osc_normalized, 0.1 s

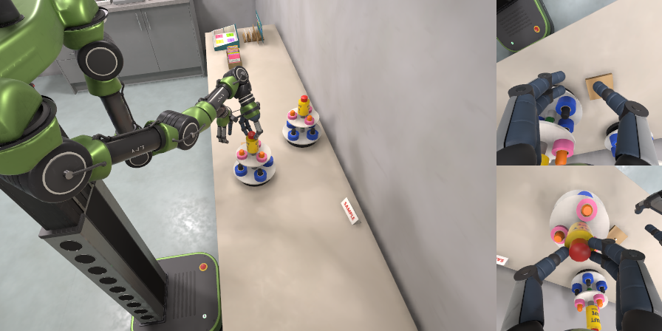R 511 274 247, 0 0 -100, -54 84 0, 27, tips 0 -23 145, 12 21 146, -12 21 146. L 405 412 131, 0 0 -100, 47 88 0, 41, tips 0 30 146, 12 -29 147, -12 -28 146. Base. Camera 438 -641 1044, 3 68 -73, 99 -13 -7

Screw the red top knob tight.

[0.000, 0.000, 0.000, 0.003, 0.005, 0.326, 0.53, 0.000, 0.000, 0.000, 0.000, 0.000, 0.000, 0.000, 0.000, 0.000, 0.000, 0.000, 0.000, 0.000, 0.000, 0.000, 0.36, 0.000, 0.000, 0.000, 0.000, 0.000, 0.000, 0.000, 0.000, 0.000, 0.000, 0.000, 0.000]
